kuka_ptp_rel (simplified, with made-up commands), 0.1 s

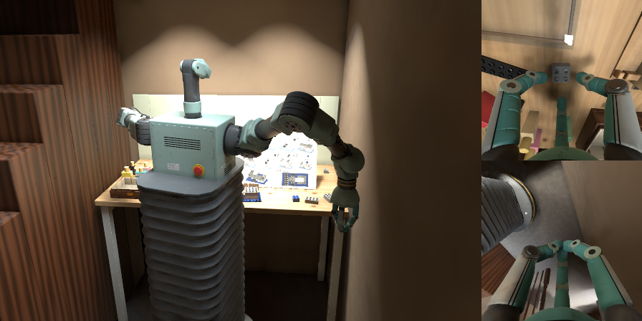R joints 52 147 -100 125 -92 55 -98, -21 -571 169, 0 0 -100, -60 -80 0, 0, tips 0 -5 146, 5 7 147, -8 6 147. L joints 88 55 -112 96 -116 78 -109, 483 351 42, 0 0 -100, -63 -78 0, 50, tips 0 33 146, 29 -17 147, -28 -16 147. Torso joints 409. Base. Camera -1164 -656 810, 87 34 -34, 36 -93 -1

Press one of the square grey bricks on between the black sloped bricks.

L: PTP_REL {A1 -0.51, A2 -0.18, A3 0.06, A4 -0.48, A5 -0.01, A6 -0.44, A7 -0.04}
L: GRIP(50.3)
